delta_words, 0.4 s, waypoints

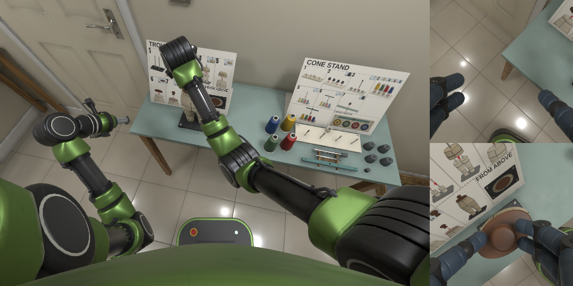R -93 557 548, 25 93 26, 71 0 -70, 31, tips 0 -25 145, 12 23 146, -12 25 147. L -374 605 377, -21 87 45, 91 0 42, 82, tips 0 50 145, 12 -49 146, -12 -49 147. Base. Camera 1595, 0 89 46, 100 0 0

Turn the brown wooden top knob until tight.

R right 2 near 1 ccw 58 open 2t500499500i500502500m500500500 L right 1 tipaway 0 open 1t500500500i500500500m500500500
